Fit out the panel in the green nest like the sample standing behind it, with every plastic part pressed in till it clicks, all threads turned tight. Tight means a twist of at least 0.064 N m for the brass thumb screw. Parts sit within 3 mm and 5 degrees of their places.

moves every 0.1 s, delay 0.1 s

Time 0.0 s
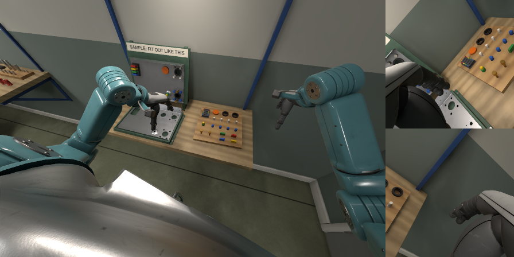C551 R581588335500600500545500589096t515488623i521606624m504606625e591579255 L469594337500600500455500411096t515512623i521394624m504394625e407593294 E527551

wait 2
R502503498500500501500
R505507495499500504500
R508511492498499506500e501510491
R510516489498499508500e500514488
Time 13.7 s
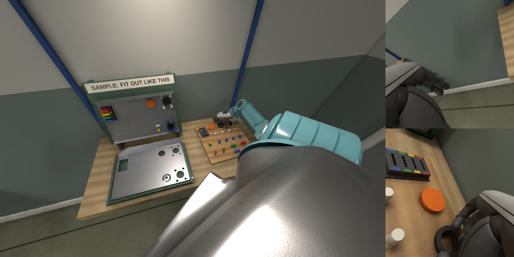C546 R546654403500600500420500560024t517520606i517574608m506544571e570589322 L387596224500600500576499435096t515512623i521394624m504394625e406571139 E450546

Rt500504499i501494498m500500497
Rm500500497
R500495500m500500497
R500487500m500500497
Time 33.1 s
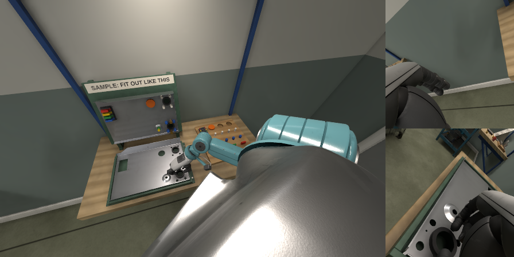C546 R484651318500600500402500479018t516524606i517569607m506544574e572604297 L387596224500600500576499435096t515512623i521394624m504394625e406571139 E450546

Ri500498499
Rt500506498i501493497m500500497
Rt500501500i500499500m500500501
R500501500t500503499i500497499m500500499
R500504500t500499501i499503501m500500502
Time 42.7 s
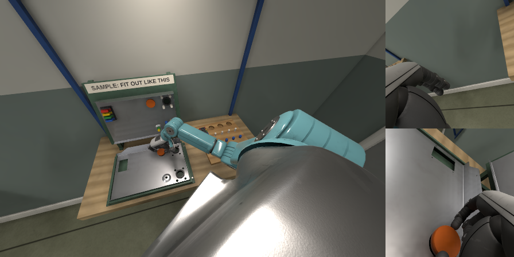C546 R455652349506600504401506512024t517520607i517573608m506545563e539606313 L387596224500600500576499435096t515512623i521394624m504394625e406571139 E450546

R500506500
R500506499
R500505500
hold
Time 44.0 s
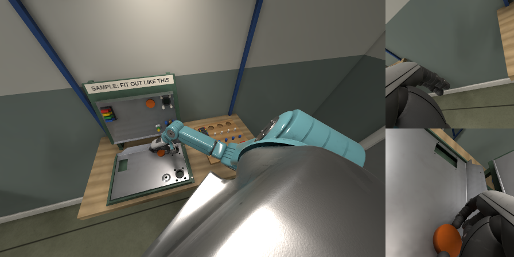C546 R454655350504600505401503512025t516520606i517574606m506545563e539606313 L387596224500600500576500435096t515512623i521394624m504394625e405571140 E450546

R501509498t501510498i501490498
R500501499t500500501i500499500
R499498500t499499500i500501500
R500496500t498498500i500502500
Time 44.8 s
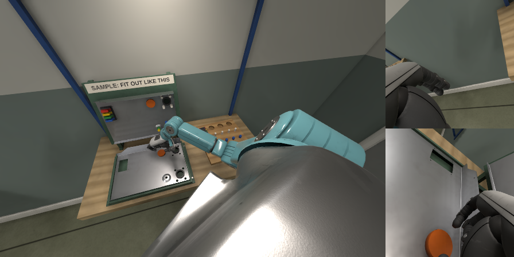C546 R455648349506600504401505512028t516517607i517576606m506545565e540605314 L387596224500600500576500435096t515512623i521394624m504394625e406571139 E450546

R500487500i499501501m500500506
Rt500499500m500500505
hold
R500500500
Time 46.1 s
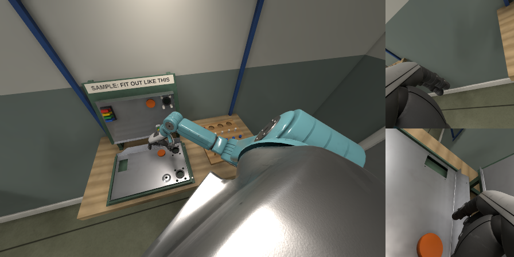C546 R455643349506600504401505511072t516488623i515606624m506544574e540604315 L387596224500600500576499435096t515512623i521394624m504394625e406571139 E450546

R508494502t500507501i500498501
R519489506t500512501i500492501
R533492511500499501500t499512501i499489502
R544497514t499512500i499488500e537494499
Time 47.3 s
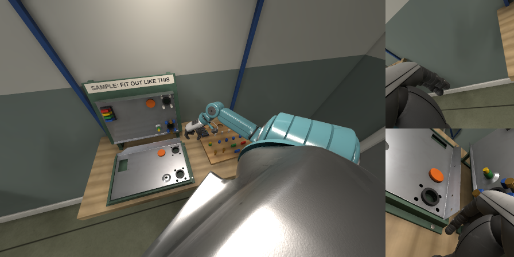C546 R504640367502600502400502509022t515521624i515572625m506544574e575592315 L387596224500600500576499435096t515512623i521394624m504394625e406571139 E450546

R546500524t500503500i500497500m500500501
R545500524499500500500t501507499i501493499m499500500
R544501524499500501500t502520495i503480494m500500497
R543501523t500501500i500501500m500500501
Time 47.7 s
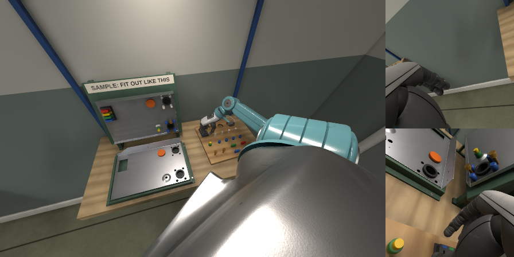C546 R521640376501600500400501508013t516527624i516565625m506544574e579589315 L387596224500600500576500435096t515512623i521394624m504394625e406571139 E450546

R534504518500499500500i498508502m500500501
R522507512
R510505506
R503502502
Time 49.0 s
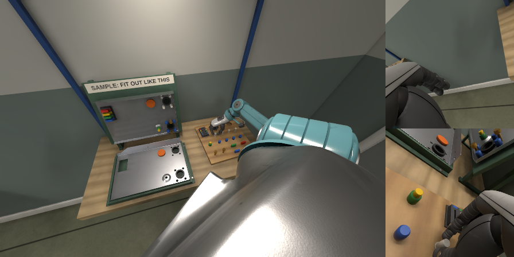C546 R534649381500600500400500507006t516531625i516560626m506544574e578588316 L387596224500600500576499435096t515512623i521394624m504394625e406571139 E450546

R500498500t499505500i500494500
R500491500t500502499i500496499
R500482500t501507497i501491496m500500498
R499470499t502513495i503486494m500500497
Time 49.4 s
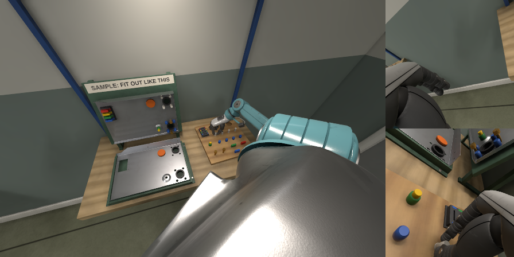C546 R534647381500600500400500507002t515534625i516557627m506544574e579588316 L387596224500600500576499435096t515512623i521394624m504394625e406571139 E450546

R496462498500498500500t502516495i502486494m500500497
R481467493499495501500i502486495m500500497
R465478486499493501500m500500497
R455489482500491501500m500500497
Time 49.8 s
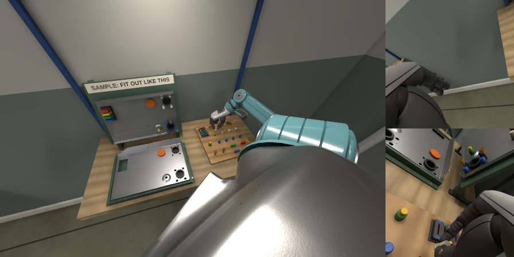C546 R529633379500600500400500503000t515535624i516555626m506544570e582584318 L387596224500600500576500435096t515512623i521394624m504394625e406571139 E450546

R451496480500489501500m500500497
R450500480499489502500
R450500480499489502500m500500497
R450500480500489502500
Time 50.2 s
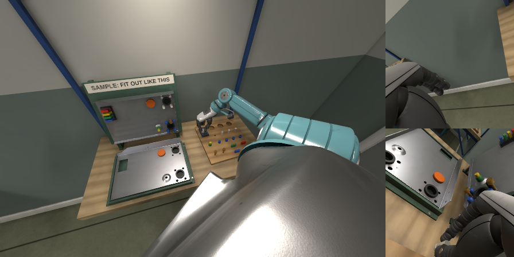C546 R510631372499600500401499489000t515535624i516556626m506544567e577585321 L387596224500600500576499435096t515512623i521394624m504394625e406571139 E450546

R450500480500489502500m500500497
R450501482500489502500
R452503485500490501500
R463515489500492501500m500501499
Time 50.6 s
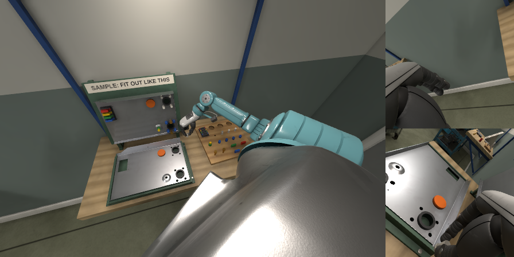C546 R489631363497600499404497473000t515535624i516556626m506544564e565589326 L387596224500600500576499435096t515512623i521394624m504394625e406571139 E450546

R477528493500495501500
R490531497
R498526500
R501515500
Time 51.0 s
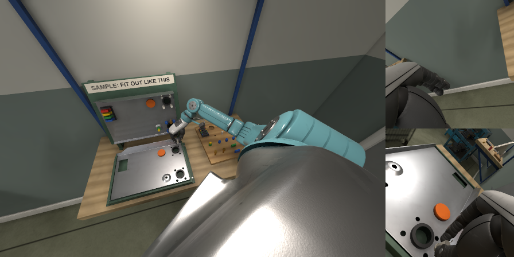C546 R477641360496600499406496465000t515535624i516556626m506545563e554594326 L387596224500600500576499435096t515512623i521394624m504394625e406571139 E450546

R501505500500500500500
hold
R500500500
hold
R500503500
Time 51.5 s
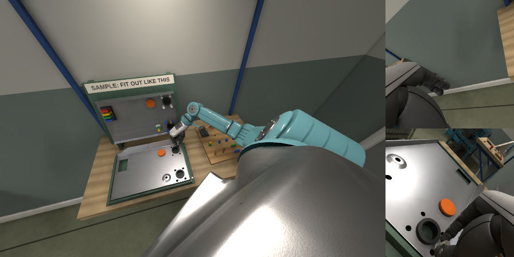C546 R477644360496600499406496465000t515535624i516556626m506545563e553595325 L387596224500600500576499435096t515512623i521394624m504394625e406571139 E450546

R500507500
R500508500
R500506500
R500505501
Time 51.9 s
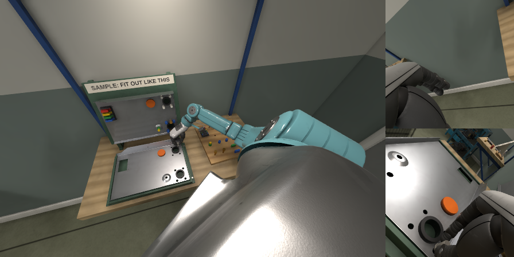C546 R477647360496600498406496465000t515535624i516556626m506545563e553595325 L387596224500600500576499435096t515512623i521394624m504394625e406571139 E450546

R500505501
R500503500
Rt503514495
hold
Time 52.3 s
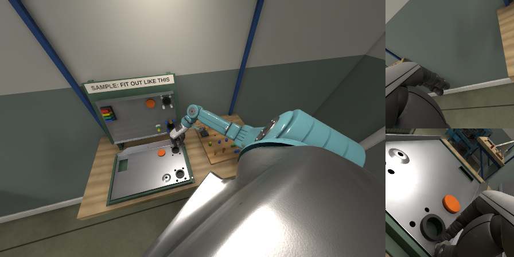C546 R477648360496600499406496465000t515535624i516555626m506545563e552595325 L387596224500600500576500435096t515512623i521394624m504394625e406571139 E450546

hold
R501501500t501507498i501493497
R502501500t499500500i500501500
R502501501t500499500
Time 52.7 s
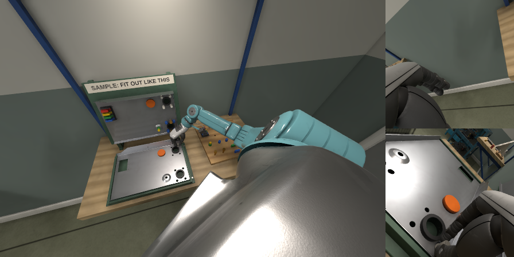C546 R477648360496600499406496465001t515534624i516555626m506545563e552595325 L387596224500600500576499435096t515512623i521394624m504394625e406571139 E450546

R502501501t500499500i500501500
R502500501t501498500i500502500
R501499500t500497500i499503500
R501496500t500494500i499508499m500498503
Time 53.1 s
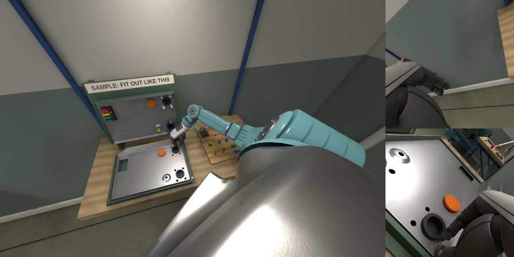C546 R478648360496600499406496465004t515533624i516558626m506545563e553595325 L387596224500600500576499435096t515512623i521394624m504394625e406571139 E450546

R500492500t500497500i499508499m500499504
R499489500501500498500i499505500m500499508
R497489499501500496500i500501500
R491493498m500501504
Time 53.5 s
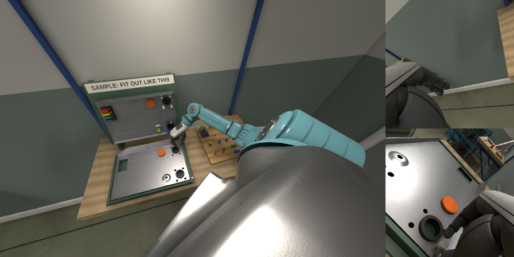C546 R478645360497600499406497465011t515528624i515566625m506543568e554594325 L387596224500600500576499435096t515512623i521394624m504394625e406571139 E450546

R485497497m500500502
R488501497i500499500m500500502
R494504498m500500502
R499509499m500500502
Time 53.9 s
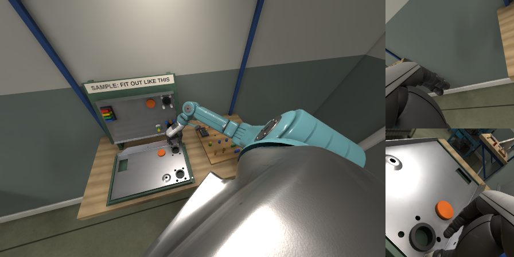C546 R474644359500600500406500465011t515529624i515566625m506543572e550594327 L387596224500600500576499435096t515512623i521394624m504394625e406571139 E450546

R500514499
R501517498
R502520498500499499500
hold
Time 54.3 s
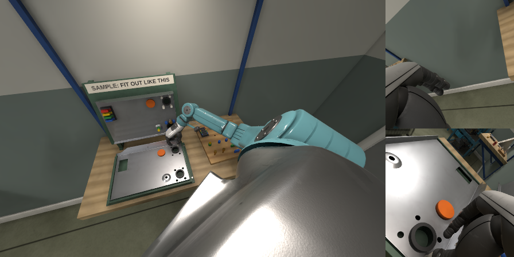C546 R473645360499600500406500465010t516529624i515565625m506543574e549595327 L387596224500600500576500435096t515512623i521394624m504394625e406571140 E450546

R502519498
hold
Rt498498502
R501517497t497494502i500504500
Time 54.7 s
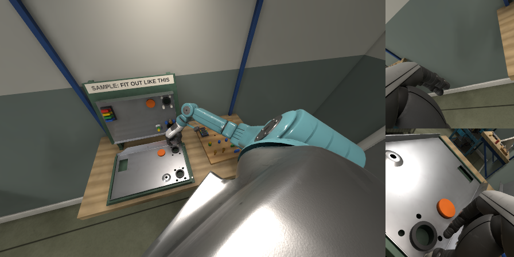C546 R473645360501600501406501465010t516530623i515565625m506543574e549595327 L387596224500600500576500435096t515512623i521394624m504394625e406571140 E450546

R501509498t497493502
R501498499t497492501i500503500
R502486501
R505474502499501502500t500495501
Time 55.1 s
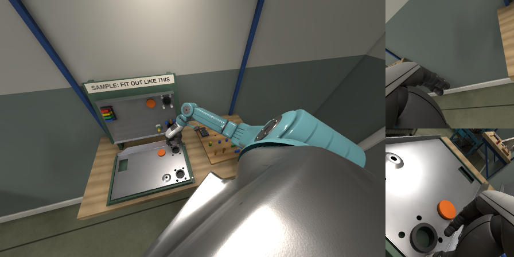C546 R474644359501600500407501464017t514524625i515569625m506543574e550594326 L387596224501600500576499435096t515512623i521394624m504394625e406571139 E450546

R519474505500502501500t502501500e518493501
R534481509500502501500
R545490514500503500500t501503499
R548496516500503500500
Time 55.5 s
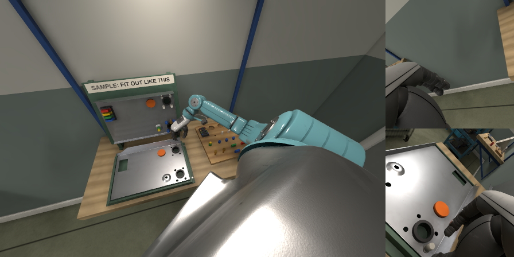C546 R484635362500600500406500467018t515523625i515569625m506543574e557592327 L387595224500600500576499435096t515512623i521394624m504394625e406571139 E450546

R548500518500503500500
R547501519500504500500
R547500520499504500500
R547500520499503499500
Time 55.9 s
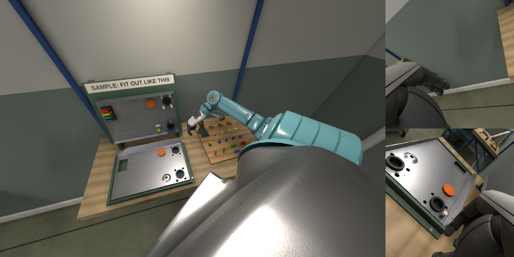C546 R504634370499600500404499472016t515525624i515569625m506543574e570586325 L387595224500600500576500435096t515512623i521394624m504394625e406571139 E450546

R547501520500503499500
R547501520500504499500
R547500520500504500500
R547501520500503500500
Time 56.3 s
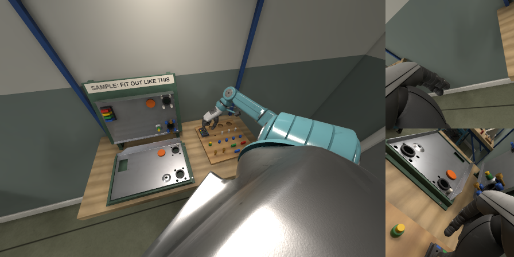C546 R525634378500600500403500478016t515525624i515569625m506543574e577582324 L387595224500600500576500435096t515512623i521394624m504394625e406571139 E450546

R545505519500503499500
R541510517500503499500
R527518511
R512522505501501499500
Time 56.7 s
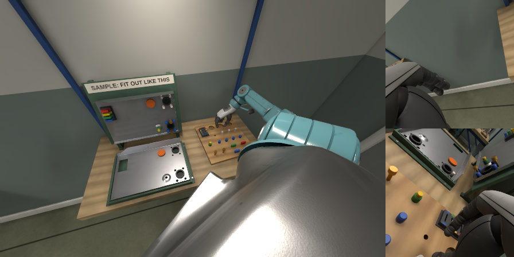C546 R543637386499600499402499482016t515525624i515569625m506543574e578578326 L387595224500600500576500435096t515512623i521394624m504394625e406571139 E450546

R503515502
R500505500500500499500
hold
hold
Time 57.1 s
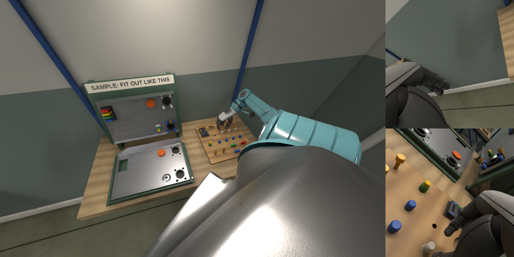C546 R545642387500600500402500482016t515525624i515569625m506543574e576580327 L387595224500600500576499435096t515512623i521394624m504394625e406571139 E450546

R501510497t500502500i500498500
R502519493t500504500i500495500
R501517494t500504500
R501510498t500504500i500495500
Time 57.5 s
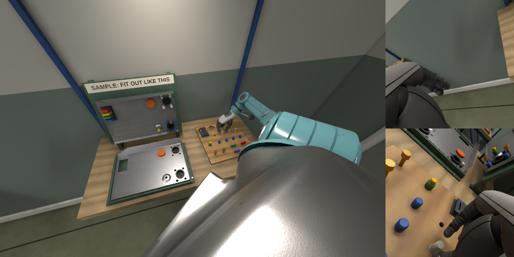C546 R545647385500600500402500482012t515527624i515566625m506543574e575581326 L387595224500600500576499435096t515512623i521394624m504394625e406571139 E450546

R500505500t500504500i500495500
Rt500504500i500495500
Rt500504500i500495500
R500498500t500504500i501495500
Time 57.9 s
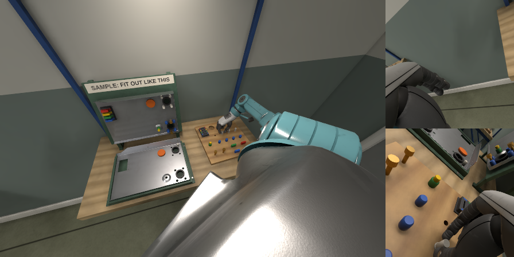C546 R545649385500600500402500482005t515532624i516560626m506543574e574582326 L387596224500600500576499435096t515512623i521394624m504394625e406571139 E450546

R500491500t500504500i501495500
R499483500t500501499i500497499
R492475495t501507498i501492497m500500498
R482472489t501512496i502488495m500500497
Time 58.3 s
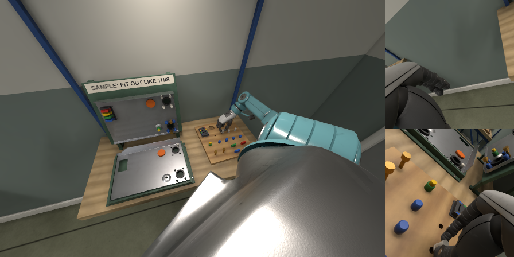C546 R545644385500600500402500482002t515533624i516557626m506543574e576581325 L387596224500600500576499435096t515512623i521394624m504394625e406571139 E450546

R469481482500499501500t501514495i502487495m500500497
R458494476500498501500t501515495i502487495m500500497
R454500473499498501500m500500497
R453500472499498502500m500500497
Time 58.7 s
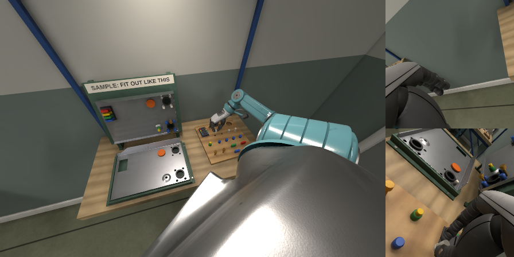C546 R530637376500600500402500480000t515535624i516556625m506544570e581582320 L387596224500600500576499435096t515512623i521394624m504394625e406571139 E450546

R453500473m500500497
R454500473500498502500
R454500473m500500497
R454500473499498501500
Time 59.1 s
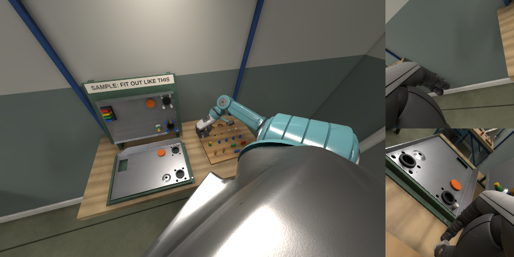C546 R510637364498600500403498478000t515535624i516556625m507544567e578587318 L387596224500600500576499435096t515512623i521394624m504394625e406571139 E450546

R454500473499498502500m500500497
R454501473500498502500
R455503474500498501500
R459506476m500501498
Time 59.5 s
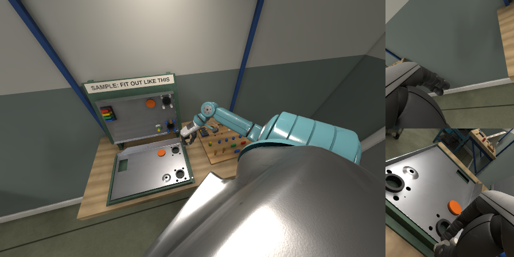C546 R490638352497600499403497475000t515535624i516556625m507544564e571592318 L387595224500600500576499435096t515512623i521394624m504394625e406571139 E450546

R474514485500499501500
R491520494
R500515499
R501506500
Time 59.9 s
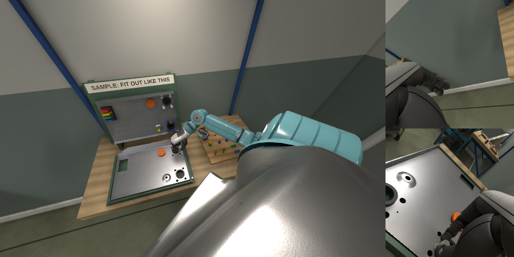C546 R481644347496600499404496474000t515535624i516556625m507545562e564597317 L387595224500600500576499435096t515512623i521394624m504394625e406571139 E450546

hold
hold
R500503500
R499506501
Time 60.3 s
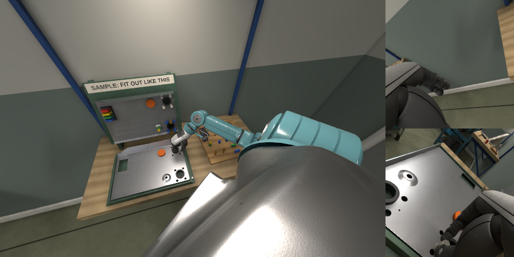C546 R481645347496600499404496474000t515535624i516556625m507545562e564597317 L387596224500600500576499435096t515512623i521394624m504394625e406571139 E450546

R499507501
R500506500
R501505500
R500505500
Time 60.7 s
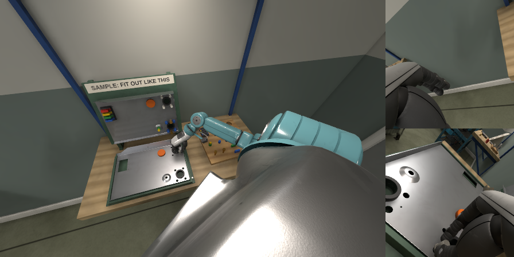C546 R481647347496600499404496474000t515535624i516556625m507545562e563598317 L387596224500600500576499435096t515512623i521394624m504394625e406571139 E450546

hold
hold
Rt502514495
hold
Rt502511497i502491497
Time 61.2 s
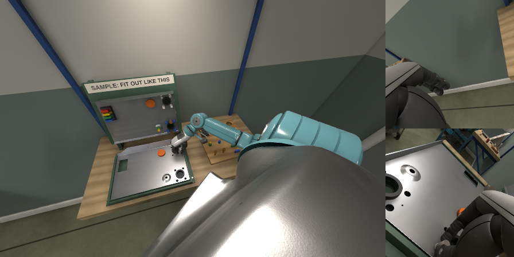C546 R480648347496600499404496474000t515535624i516556625m507545562e563598316 L387596224500600500576499435096t515512623i521394624m504394625e406571139 E450546

R501500500t500503499i500497499
R501499500499501500500t500499500i500501500
R502500500t500499500
R502500501500500500500t500498500i500501500
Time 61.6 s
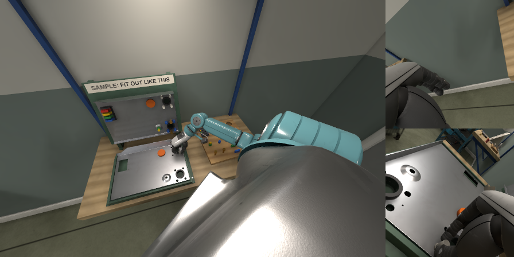C546 R481648347496600499403496475003t515533624i516558625m507545562e563598316 L387596224500600500576499435096t515512623i521394624m504394625e406571139 E450546

Rt500498500i500502500
R501498501t500495500i499506499m500500502
R500495500t500497500i499507499
R500492500i499505500m500500505
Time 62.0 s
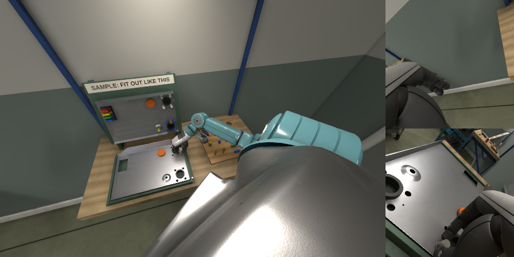C546 R481648348496600499403496474008t515530624i516562625m507545563e564598316 L387596224500600500576499435096t515512623i521394624m504394625e406571139 E450546

R499489500501499498500m500499508
R497489499501499496500
R491493498501500497500i500499500m499501504
R485498497m499500502
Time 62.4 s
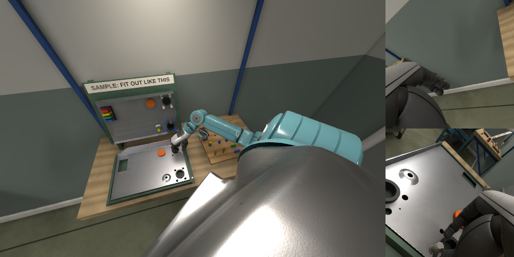C546 R480643347499600500404500474010t515529624i515566625m507544571e562597319 L387596224500600500576499435096t515512623i521394624m504394625e406571139 E450546

R488501497m500500502
R494504499m500500502
R499509500m500500502
R500514499
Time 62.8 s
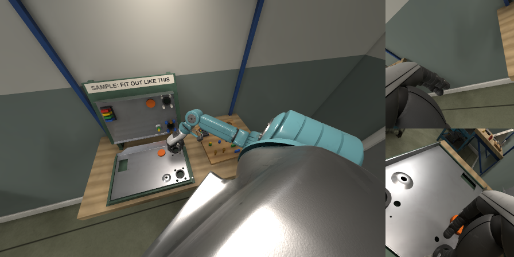C546 R477644346500600500403500474010t515529624i515565625m506544573e560598319 L387596224500600500576499435096t515512623i521394624m504394625e406571139 E450546

R501515498
R502518499t499499501
R502518499t499498501
Rt498498502
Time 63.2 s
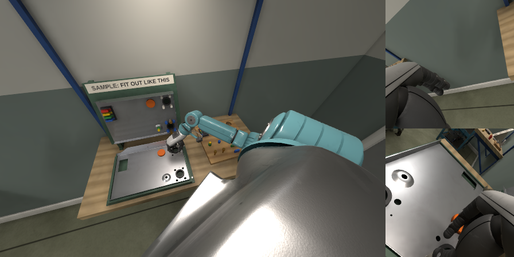C546 R476645347500600501403500474009t516530623i515565625m506544574e559598320 L387596224500600500576500435096t515512623i521394624m504394625e406571140 E450546

R501518498
hold
Rt497498501
R503518501t497498501
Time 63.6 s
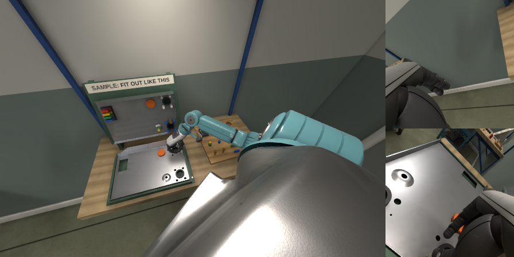C546 R476645347501600501403501474010t516530624i515565625m506544574e559598320 L387596224500600500576500435096t515512623i521394624m504394625e406571140 E450546

R504518502t497497501
R504518502
Rt495496501
Rt494495502
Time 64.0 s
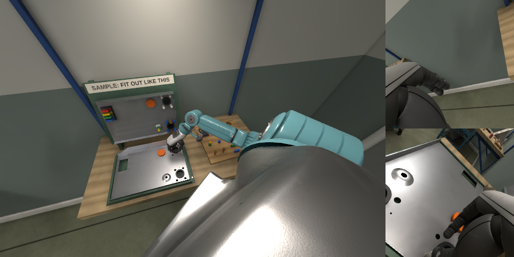C546 R476645348501600501403501474008t518531624i515565625m506544574e559598320 L387596224500600500576500435096t515512623i521394624m504394625e406571140 E450546

R502518500
Rt493494502
R502520500
R503521500t492493501
R503521499t492493501
Rt491492501
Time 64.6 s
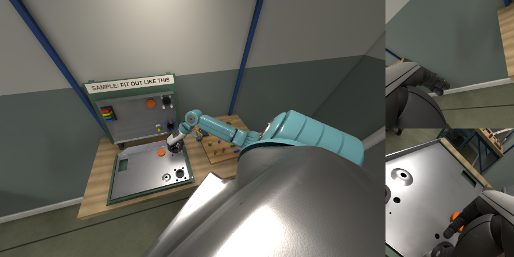C546 R476645348501600501403501475009t517531624i515565625m506544574e558598320 L387596224500600500576500435096t515512623i521394624m504394625e406571140 E450546

hold
R503521500t491492501
R503519500t491488501i500503500
R501510499t490487501i500504500
R501499499t491486501i500503500
R507490504499501501500t492486501
